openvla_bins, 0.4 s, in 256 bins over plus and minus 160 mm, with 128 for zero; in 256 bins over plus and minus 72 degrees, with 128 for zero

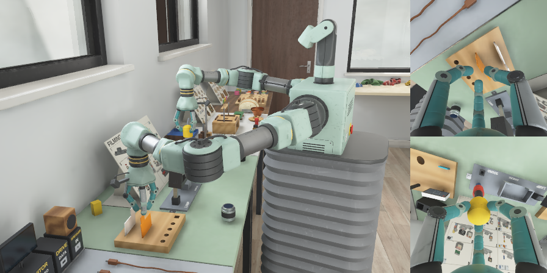R -76 -36 1583, 2 95 30, -46 27 -85, 38, tips 0 -26 146, 23 13 146, -25 15 146. L -198 226 1118, 2 95 30, -97 -5 22, 24, tips 0 20 146, 17 -10 146, -17 -10 146. Base. Camera 670, -2 -95 -30

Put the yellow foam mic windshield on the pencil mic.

128 133 130 128 128 128 42 128 128 128 128 128 128 128 128 128 128 128 128 128 128 128 43 128 128 128 128 128 128 128 128 128 128 128 128
